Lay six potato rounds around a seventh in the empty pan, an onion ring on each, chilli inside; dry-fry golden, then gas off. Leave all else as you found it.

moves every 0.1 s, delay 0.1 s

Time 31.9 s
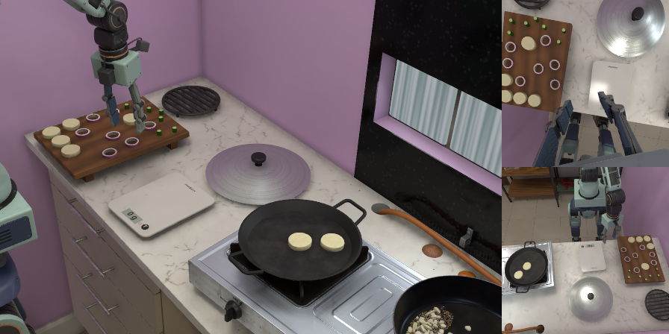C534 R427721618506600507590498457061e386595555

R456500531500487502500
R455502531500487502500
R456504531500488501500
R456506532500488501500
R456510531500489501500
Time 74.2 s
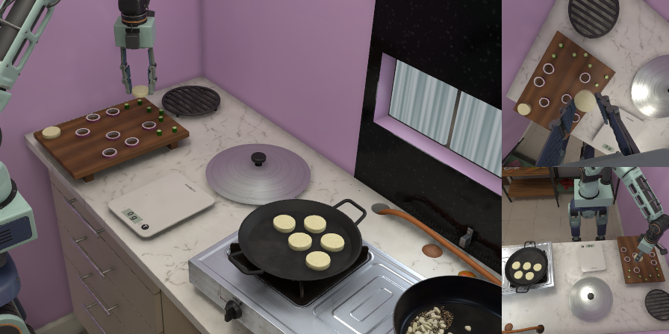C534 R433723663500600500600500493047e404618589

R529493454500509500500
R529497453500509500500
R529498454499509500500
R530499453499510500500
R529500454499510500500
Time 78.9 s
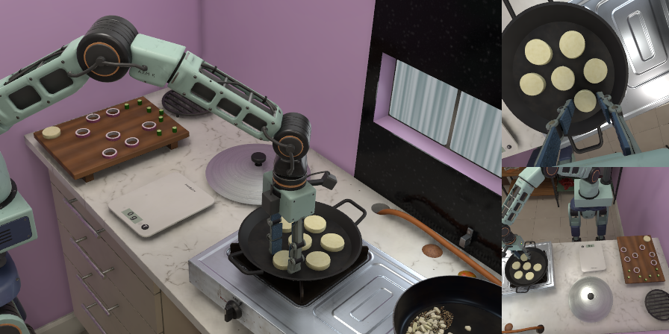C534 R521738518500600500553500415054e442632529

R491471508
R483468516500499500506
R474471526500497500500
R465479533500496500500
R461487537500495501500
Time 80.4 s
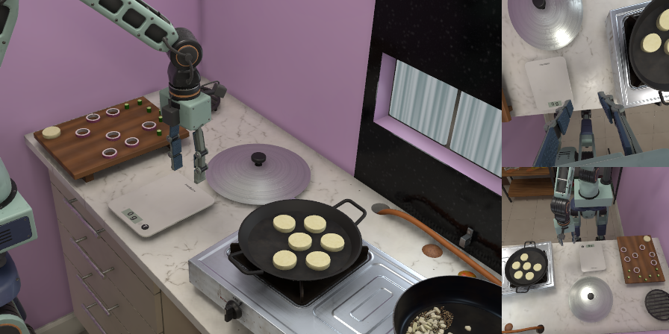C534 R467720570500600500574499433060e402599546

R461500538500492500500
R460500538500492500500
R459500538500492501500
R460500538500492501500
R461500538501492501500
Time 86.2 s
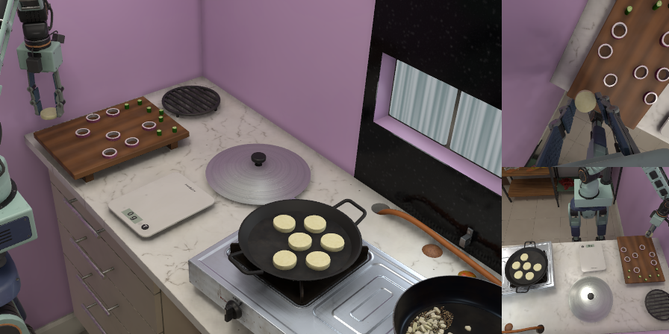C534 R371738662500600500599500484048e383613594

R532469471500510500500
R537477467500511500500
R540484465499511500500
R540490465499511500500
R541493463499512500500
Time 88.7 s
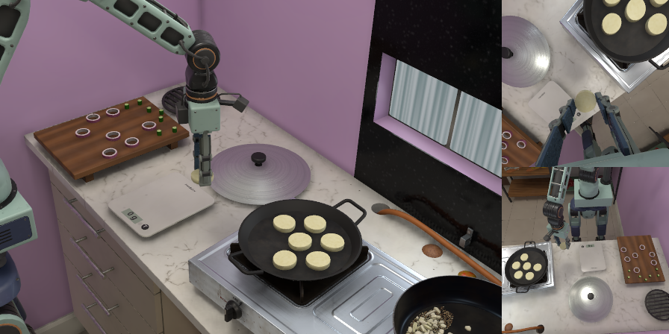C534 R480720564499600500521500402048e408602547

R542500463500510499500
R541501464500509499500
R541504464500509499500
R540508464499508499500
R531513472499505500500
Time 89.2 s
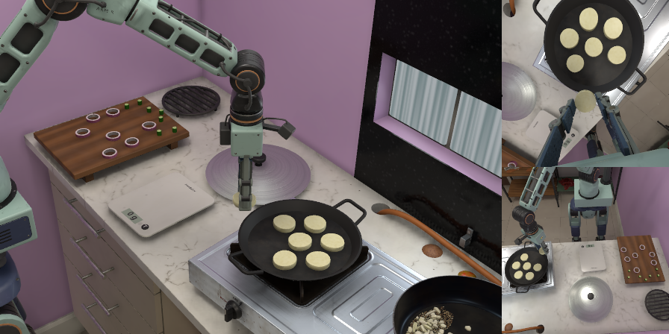C534 R503721543500600500502500400048e424612542

R521516481500502499500
R512514490
R505510496500500499500
R501505500
hold
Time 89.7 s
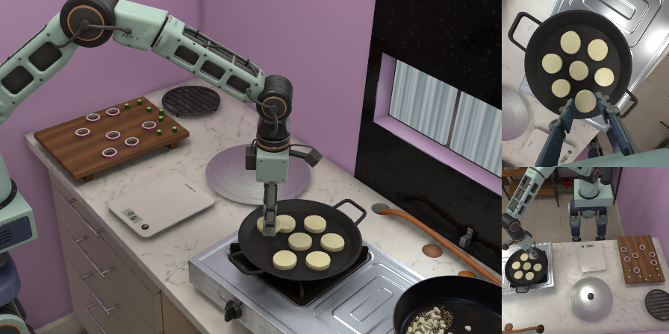C534 R513728533500600500498500400048e434621539

hold
hold
R500500500
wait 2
R500509500
R501518500
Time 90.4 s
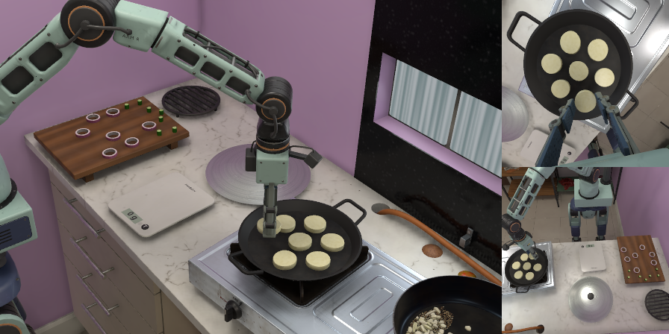C534 R513728533500600500498500400048e434621539

R501521500
R501518500
R500513500
R500508500500500500507
hold
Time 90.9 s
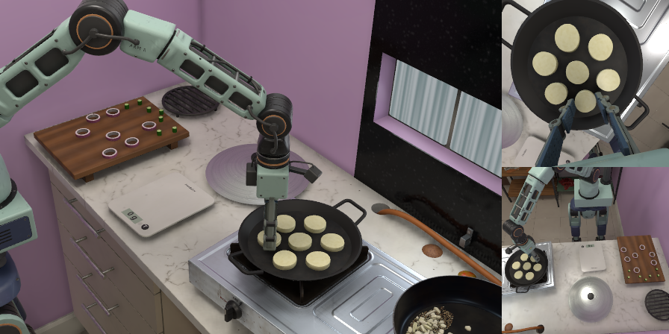C534 R513738533500600500498500400048e437625539

hold
hold
hold
hold
R500491501
R498480502
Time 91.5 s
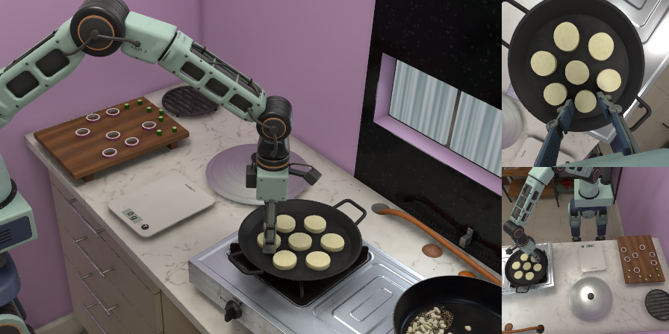C534 R513738533500600500498500400055e437625539

R492471508500499500500
R484469516500497500497
R474473527500493500500
R467480534500490500500
R464487538500488501500
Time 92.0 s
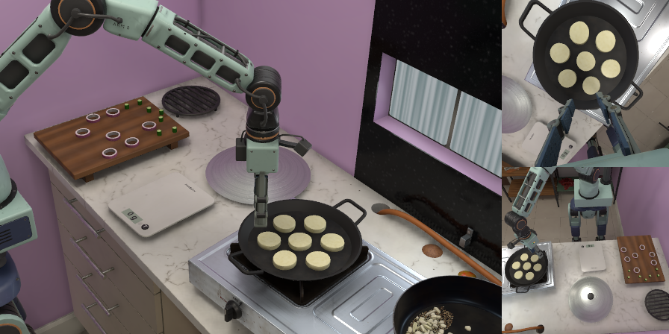C534 R507725540501600500503500400052e428615542

R463492539499487501500
R461496540499486501500
R461499540500486501500
R462500539501485501500
R462500540501484500500
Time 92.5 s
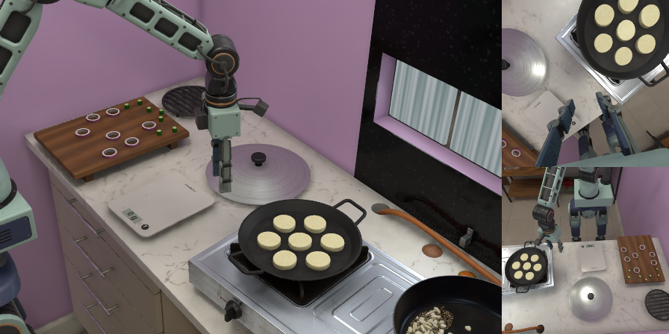C534 R486720562500600499528499404052e412604548

R462500539500484500500
R461500540500484501500
R462500539500484501500
R462500539500484501500
R461499540500483501500
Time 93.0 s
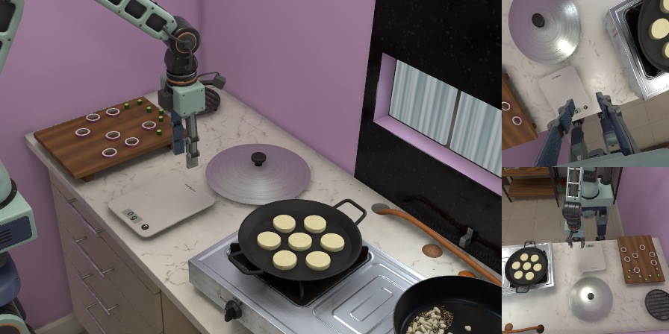C534 R465721584501600500556499417052e401599552

R462500540500483501500
R462500539501484500500
R462500539501484500500
R461502540500484501500
R462504540500485501500
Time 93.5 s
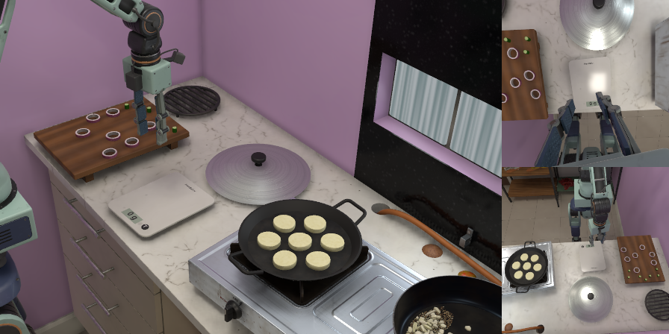C534 R444720606501600500579499439052e394597557

R463507539501485501500
R463510538501486500500
R464515537500487500500
R465522536500487501500
R470531532501488501500
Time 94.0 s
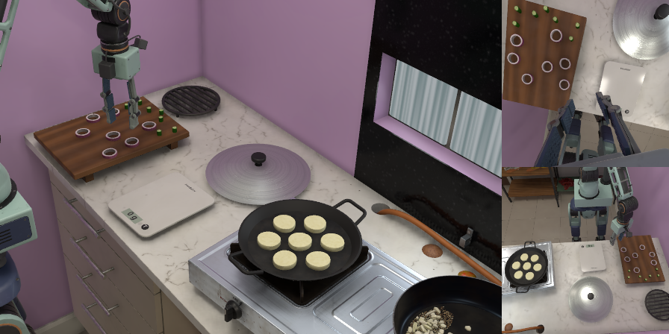C534 R423725628501600499593499463052e393600567

R476537525501490500500e512518528
R485536516501493500500
R493531508
R497521503501499500500
R499513501
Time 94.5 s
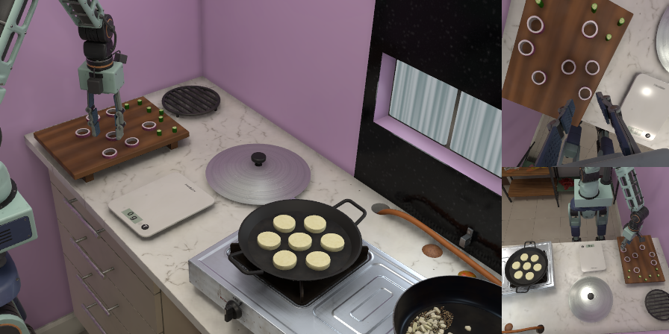C534 R412744640500600499598500478052e399610581

R500506500
hold
hold
hold
hold
R501508499500499500500
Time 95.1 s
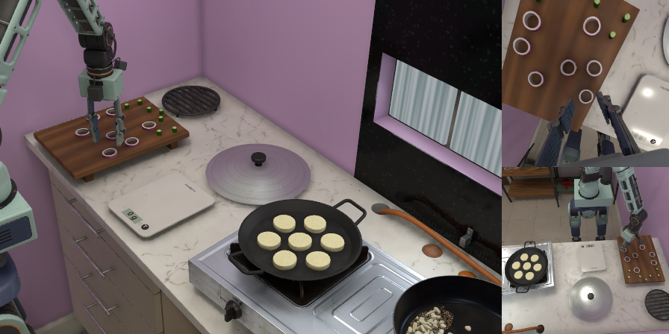C534 R412747640500600500598500478052e400611583

R501515499500498500500
R501518499
R501517499
R500512499
R500507500
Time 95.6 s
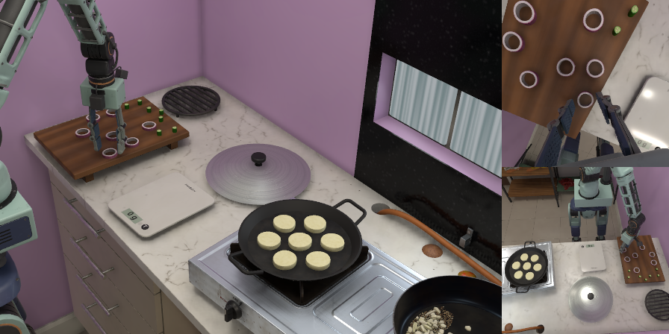C534 R412754640500600500598500480052e402615587

hold
hold
R500500500500499500487
hold
hold
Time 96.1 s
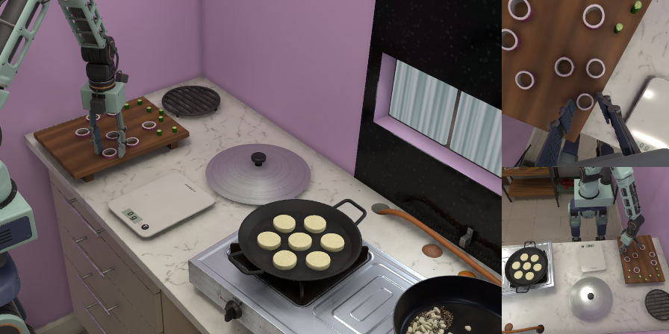C534 R412756640500600500598500481051e402616588

hold
hold
hold
R500491500
R500482500
R500479500
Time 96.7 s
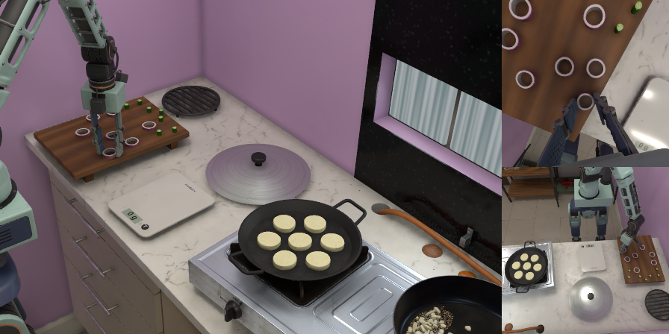C534 R412755640500600500598500481039e402615587

R500484500
R500491500
R500497500
hold
hold
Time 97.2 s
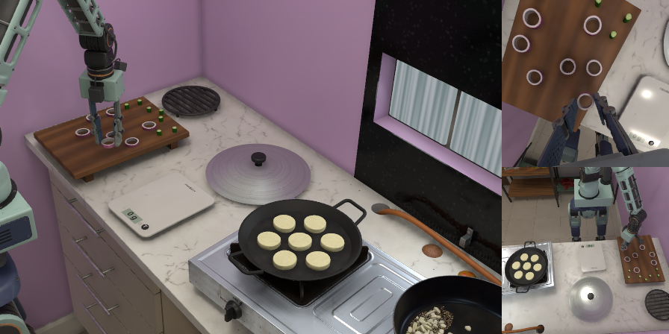C534 R412747640500600500598500481039e400611583

R501488499500502500500
R503475497500505500500
R509465491500507500500
R517461485500509500500
R526463478500510500500
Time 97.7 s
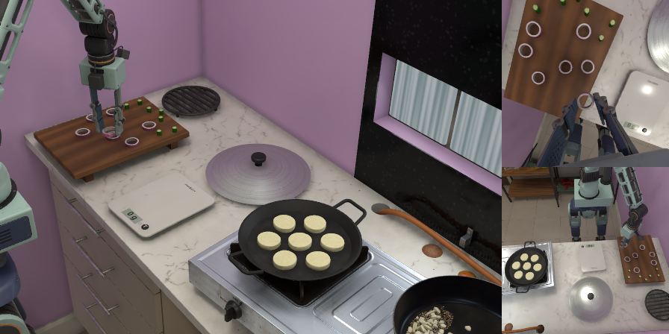C534 R415736637500600500596500473039e397606577

R532469471500512500500
R536478467499513501500
R540484464499513501500
R541490465500513500500
R541494464500514499500
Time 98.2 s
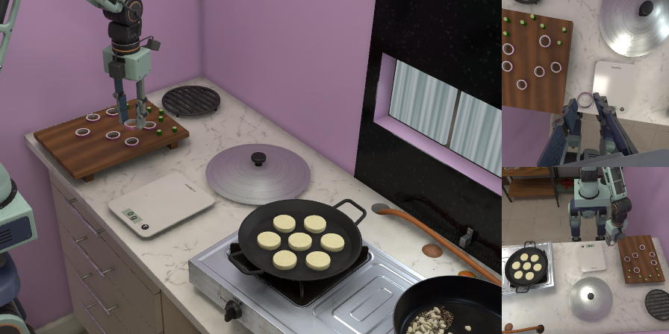C534 R434722620500600500587501451039e395599562

R541497463499515500500
R542499463499515500500
R542500463499515500500
R542500463500515499500
R542500463500516499500
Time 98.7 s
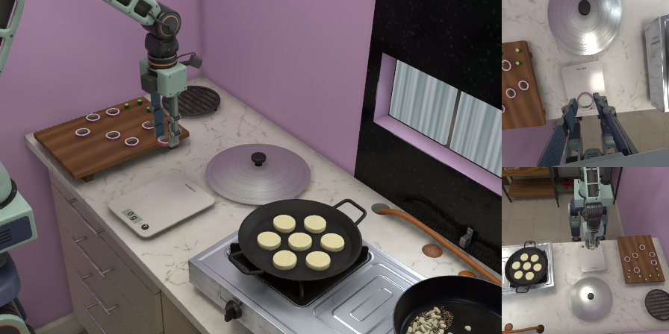C534 R457720599499600500570501428039e399599556

R541500464500516500500
R542501463499516500500
R541500463499515499500
R541500464500515499500
R541500463500515500500
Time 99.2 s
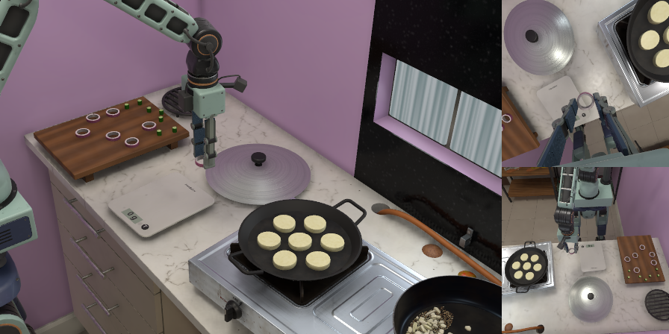C534 R480720578500600500545500411039e409603552

R542501463500514500500
R542500463500514499500
R541500463499514499500
R541500463499513499500
R542500463500512499500
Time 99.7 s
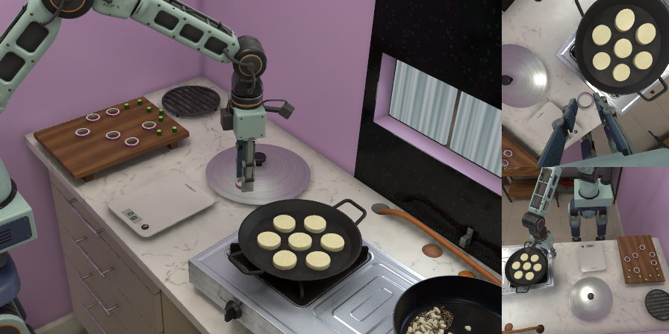C534 R503720558499600500519500402039e423612548

R542501463500512499500
R541503463500511499500
R539505465500509499500
R533509470500506499500
R525512478500504499500
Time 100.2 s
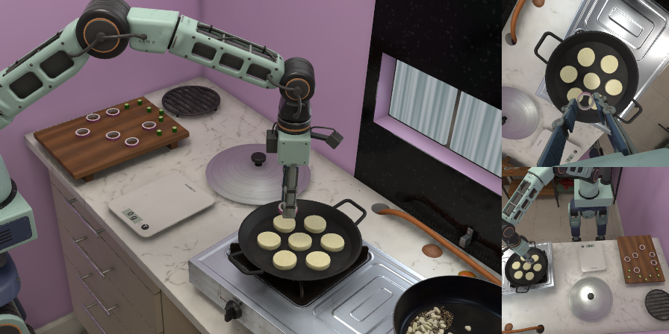C534 R525722537500600500500500400039e439627541

R514512489
R506510496
R501505499
hold
hold
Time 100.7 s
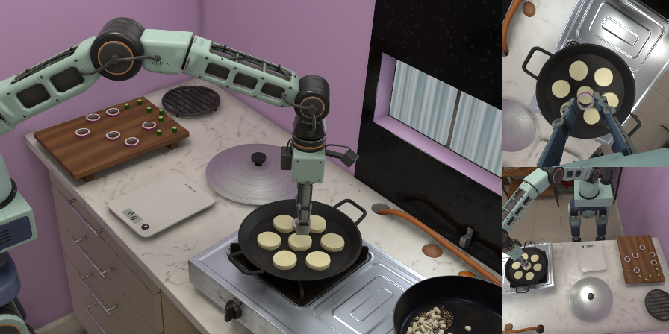C534 R530727533500600500497500400039e445636538

hold
hold
R500508501
R499516500
R499519500
R499516500
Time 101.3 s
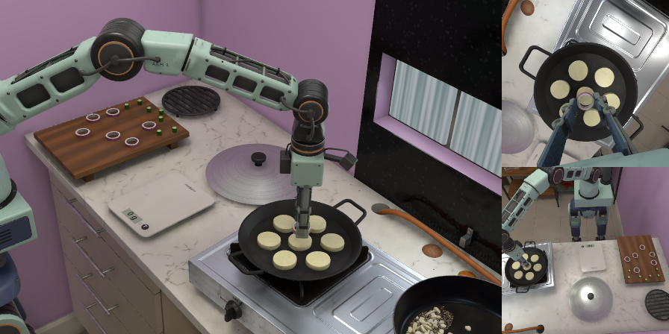C534 R530730533500600500497500400039e445637538

R499511500
R500506500500500500507
R500503500
hold
hold
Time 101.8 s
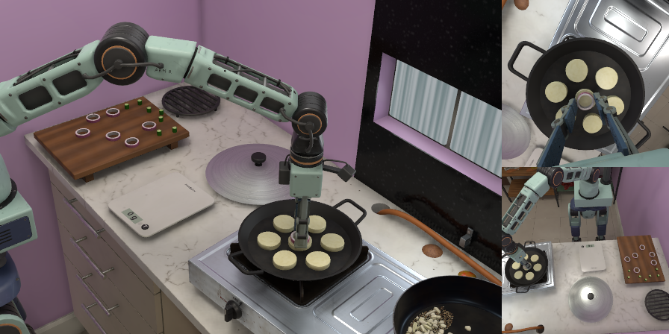C534 R529736533500600500497500400045e446638538

hold
hold
R500491500
R498481502
R492473511500499500500
R485471521500497500507
